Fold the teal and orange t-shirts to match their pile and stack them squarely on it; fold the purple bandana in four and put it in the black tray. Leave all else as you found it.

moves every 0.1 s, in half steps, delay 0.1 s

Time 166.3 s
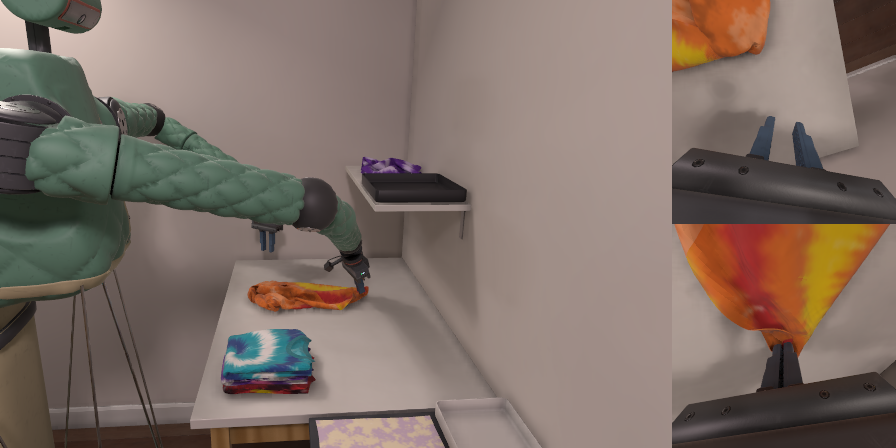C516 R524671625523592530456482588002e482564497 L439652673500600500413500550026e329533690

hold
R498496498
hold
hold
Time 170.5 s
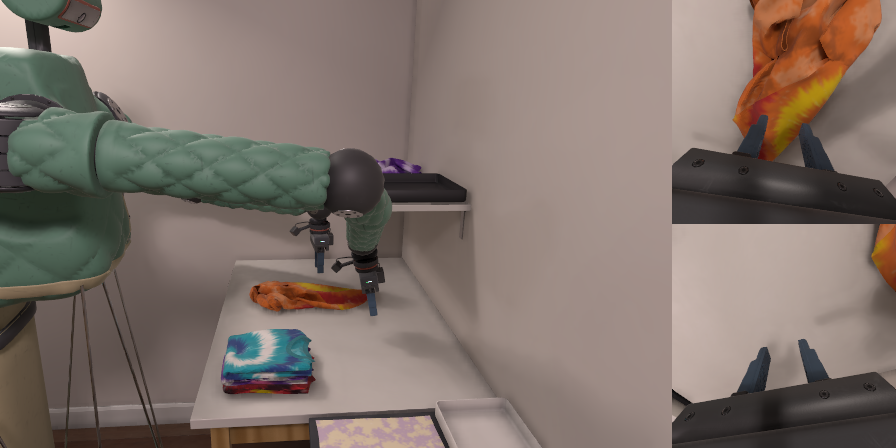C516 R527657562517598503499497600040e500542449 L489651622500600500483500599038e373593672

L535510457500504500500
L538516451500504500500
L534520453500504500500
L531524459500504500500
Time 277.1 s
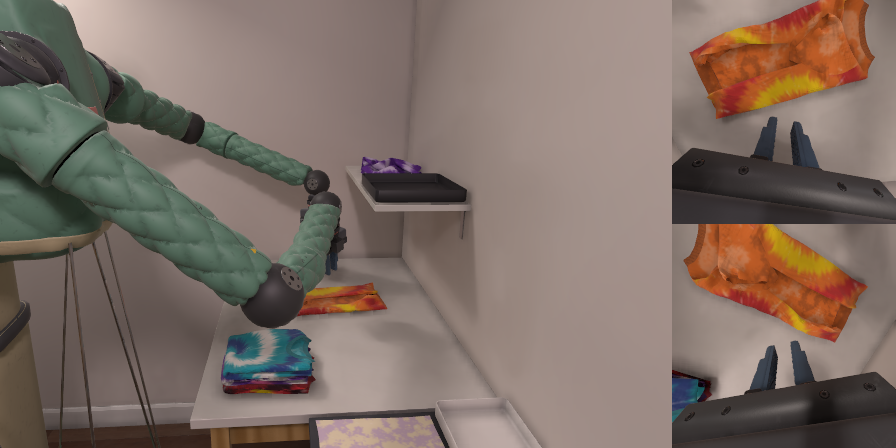C516 R496638587507597525567477571020e466596449 L485637640503599490405506530039e367538677

R452526502505516508500 L451526488492486503500
R438536503505522512500 L438536483488482503500
R430540503505524514500e447548510 L430542479486480503500
R424544502505526514500 L428546477486478503500
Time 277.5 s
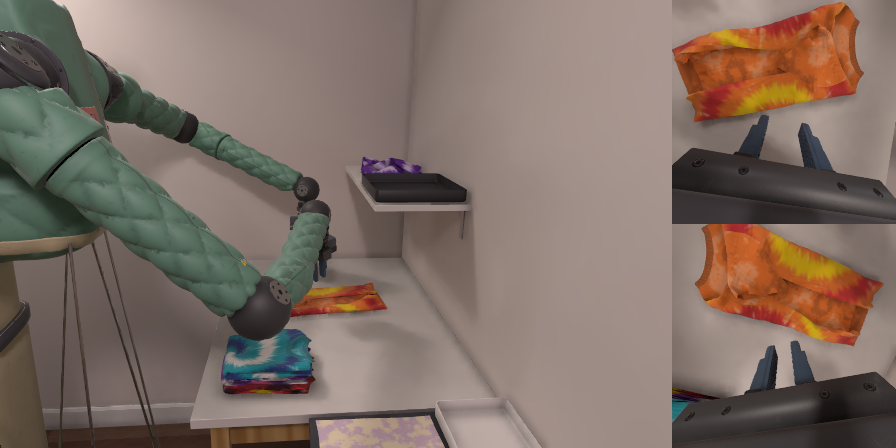C516 R484645587503596527578481560020e457605448 L474645637503599483402506519042e359538678

R424546502507526515500 L428546477486478505500
R426544504507526515500 L428544477486478505500
R426544504505526514500 L428544479486478503500
R424546504505528514500e433546509 L426546480486478503500
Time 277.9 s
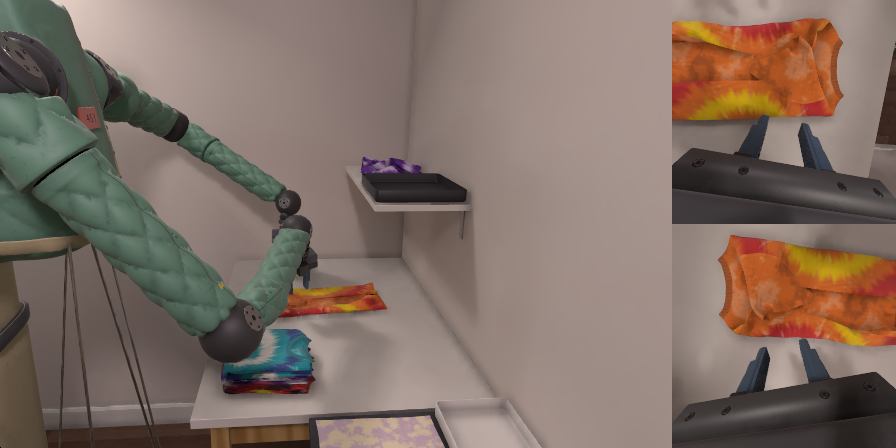C516 R468656588498595531590488542042e444615447 L458655632503596474400504502042e351536679

R426544504507526513500e428544508 L428544479488478503500
R436538503507522513500e438536505 L436540481488480503500
R450530500505518512500e452524508 L447532486490486503500
R462522499503514508500 L463522487492490503500
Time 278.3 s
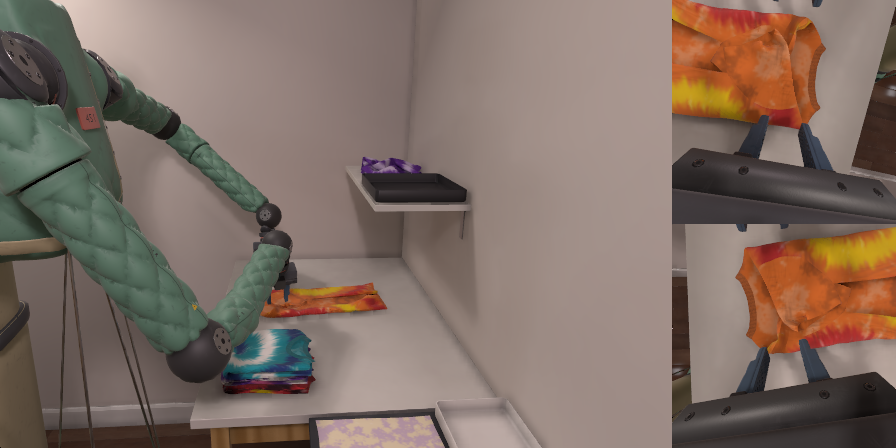C516 R454665589495593536597496525042e430624446 L444665629506594466401501486042e345535679

R472516500502510504500 L475514490496492502500
R486506499502506502500 L485506493498496500500
R494500498 L494498496
L498496498
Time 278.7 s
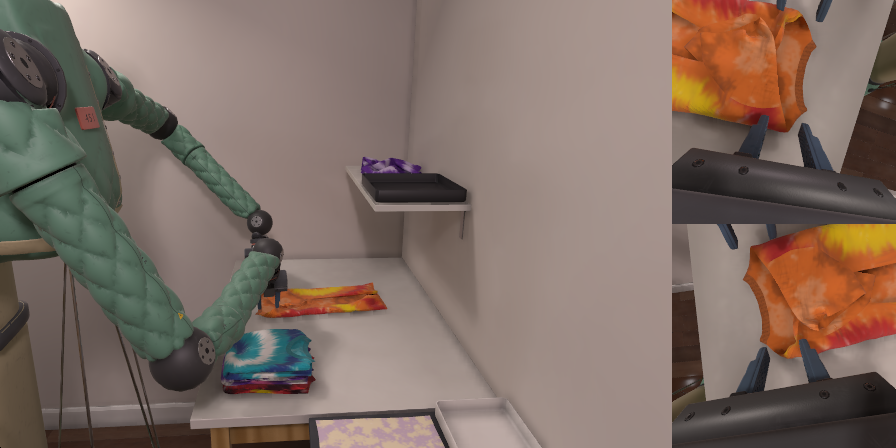C516 R449668590494592538598499518042e426626445 L439668627507593463402500482042e344535679

hold
hold
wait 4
R498512498 L498512498
R496526498 L498526498
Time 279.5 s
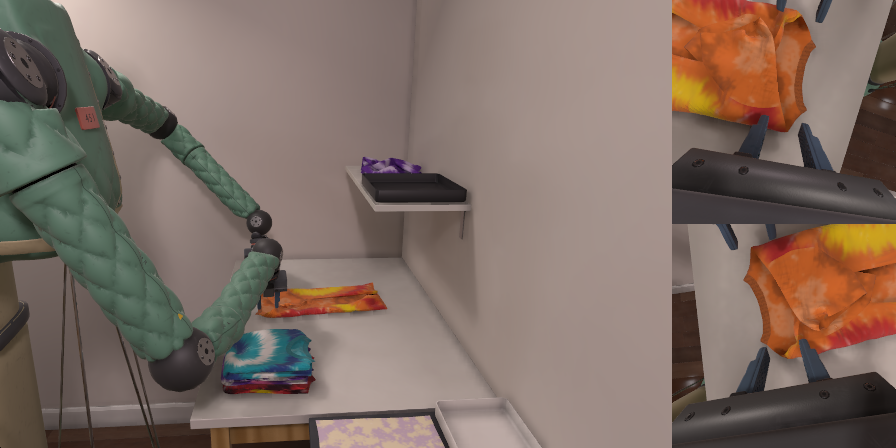C516 R449669590494592538598499519042e426626445 L439669627507593463402500482042e344536679

R494532498 L496532496
R494528500 L496528494e520522494
R496516498500500500500 L496516496
hold
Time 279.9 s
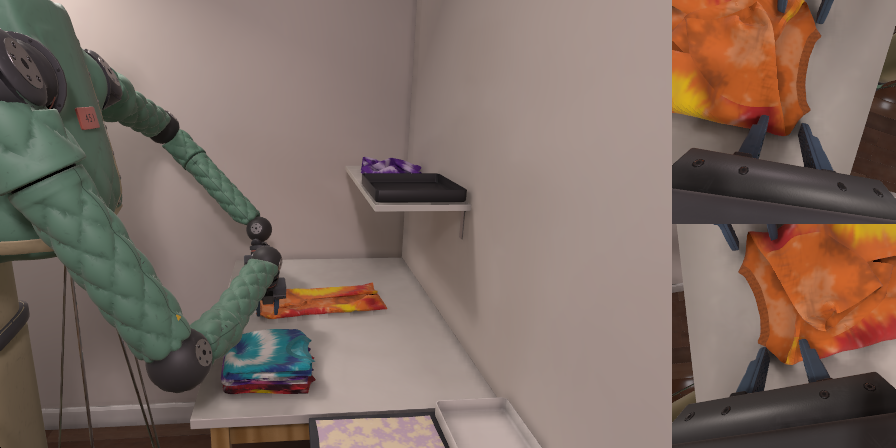C516 R448675590494592538598499519042e425626445 L439675627507593463402500482042e347539678

hold
hold
R506502500500500500485 L506500500500498502484
R510500499 L510500499
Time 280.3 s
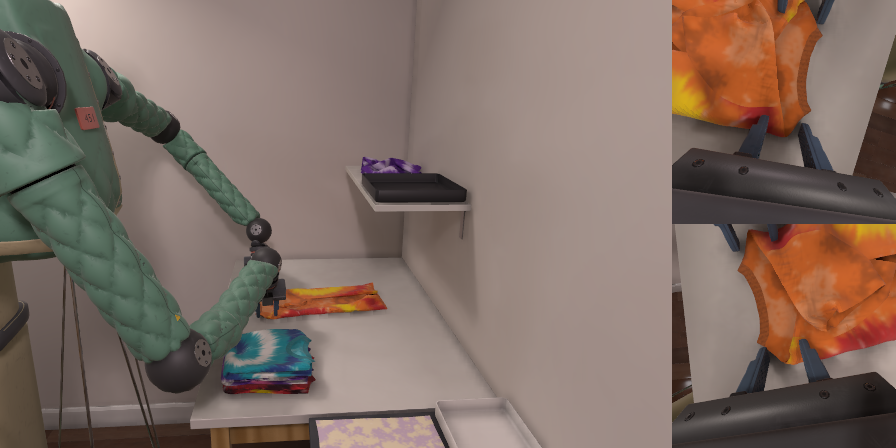C516 R448675590494592538598498519042e425626445 L439676627507593463402500482042e347539678

R508500499 L508498499500500500500
hold
hold
hold
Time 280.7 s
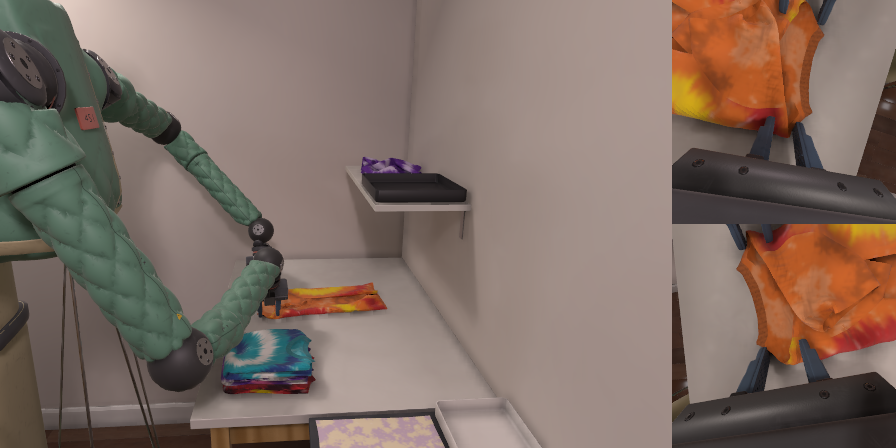C516 R449675590494592538598498519042e426626446 L440675627507593463402500481026e347540678

hold
hold
hold
R504500498498500502490 L504500498500500500486
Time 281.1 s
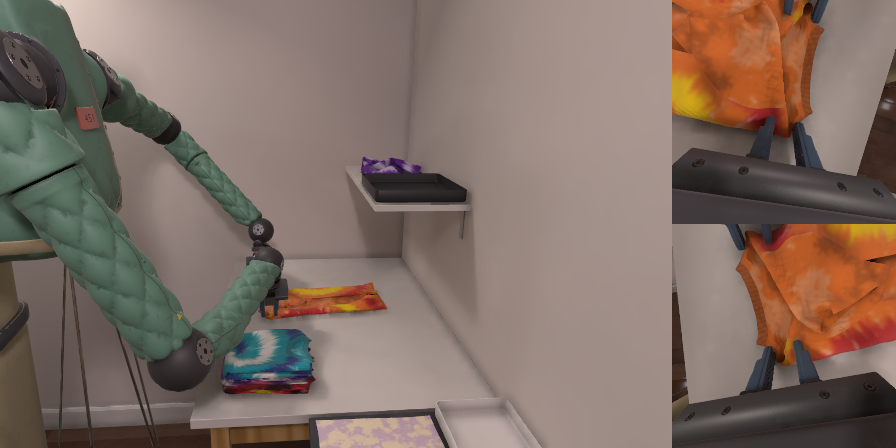C516 R450675590495592538598498519027e426626446 L440675627507593463402500481026e347540678

R510500499498500502490 L510500499
R508502499500500500494
hold
R500500496500500500494
